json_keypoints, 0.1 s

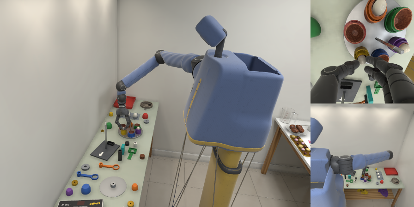R 611 -474 861, -10 23 -97, -99 11 13, 14, tips 0 -18 176, 15 19 178, -15 17 178. Base. Camera 406 1218 1979, -3 -89 -46, -100 -1 8
{"arm": {"points": [623.0, -500.8, 977.3, 627.7, -475.5, 858.9, 594.6, -471.7, 863.1], "thumb": [0.0, -18.5, 176.2], "index": [15.2, 18.5, 178.0], "middle": [-15.2, 16.7, 177.5]}, "base": [0.0, 0.0, 0.000]}

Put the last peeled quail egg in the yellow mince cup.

{"arm": {"points": [623.5, -500.3, 975.5, 626.8, -474.8, 857.3, 596.7, -471.4, 861.1], "thumb": [0.0, -17.0, 175.8], "index": [15.2, 16.5, 177.2], "middle": [-15.2, 16.4, 177.4]}}
